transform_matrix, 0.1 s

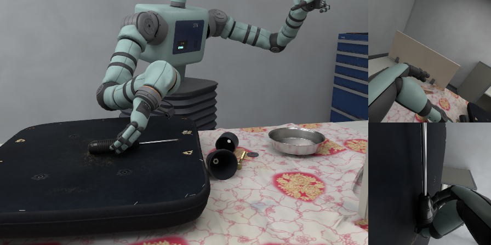R 423 -650 95, -48 -55 -68, 75 -66 1, 35, tips 13 16 105, 19 62 105, 3 64 105. L 575 72 387, -12 -95 -29, -99 12 2, 81, tips 13 10 103, 18 -89 104, 3 -89 105. Camera 983 -1083 354, -61 73 -29, 77 63 -4
right matrix: 0.450 0.753 -0.480 0.423 0.510 -0.658 -0.555 -0.650 -0.733 0.005 -0.680 0.095; gripper: 0.035; thumb: 0.013 0.016 0.105; index: 0.019 0.062 0.105; middle: 0.003 0.064 0.105
left matrix: -0.014 -0.992 -0.123 0.575 -0.295 0.122 -0.948 0.072 0.955 0.023 -0.295 0.387; gripper: 0.081; thumb: 0.013 0.010 0.103; index: 0.018 -0.089 0.104; middle: 0.003 -0.089 0.105

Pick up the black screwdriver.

right gripper: 0.044; thumb: 0.013 0.012 0.105; index: 0.018 0.067 0.105; middle: 0.003 0.067 0.105
left matrix: -0.015 -0.992 -0.123 0.576 -0.294 0.122 -0.948 0.072 0.956 0.022 -0.294 0.387
